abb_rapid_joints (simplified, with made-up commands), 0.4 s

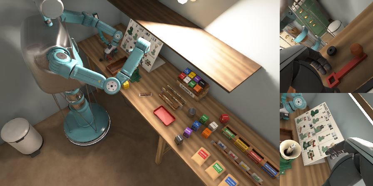R joints 65 37 -36 88 77 -87 -23, 539 -200 1135, 1 0 -100, 51 86 0, 96, tips 15 -11 123, 24 104 125, 6 105 126. L joints 57 29 -82 64 95 -90 -129, 379 210 823, 0 0 -100, 94 33 0, 42, tips 15 -18 124, 24 -75 125, 6 -75 125. Torso joints 399. Base. Camera 188 -1109 2069, 20 56 -81, 94 -34 -1
T_ROB_R: MoveAbsJ [64.5,36.6,-36.2,88.1,76.9,-87.1,-23.1], v10, fine, tool0;
T_ROB_R: g_MoveTo 96.0;
T_ROB_R: Set_thumb [15.2,-10.6,123.5];
T_ROB_R: Set_index [23.8,104.0,124.8];
T_ROB_R: Set_middle [6.0,104.8,125.5];
T_ROB_L: MoveAbsJ [57.2,29.2,-82.4,64.2,95.1,-89.5,-129.3], v10, fine, tool0;
T_ROB_L: g_MoveTo 41.9;
T_ROB_L: Set_thumb [15.2,-18.2,124.3];
T_ROB_L: Set_index [23.9,-75.4,125.2];
T_ROB_L: Set_middle [5.9,-74.9,125.3];
Set_torso [399.4];
Set_base [0.0,0.0,0.0];

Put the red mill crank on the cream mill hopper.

T_ROB_R: Set_thumb [15.8,-10.9,124.0];
T_ROB_R: Set_index [24.0,105.0,125.3];
T_ROB_R: Set_middle [6.0,104.7,125.6];
T_ROB_L: MoveAbsJ [56.6,28.5,-82.4,62.4,94.9,-89.0,-130.3], v20, fine, tool0;
T_ROB_L: g_MoveTo 42.3;
T_ROB_L: Set_thumb [15.4,-17.9,124.3];
T_ROB_L: Set_index [23.9,-75.5,125.1];
T_ROB_L: Set_middle [5.9,-75.0,125.4];
Set_base [0.0,-0.1,0.0];
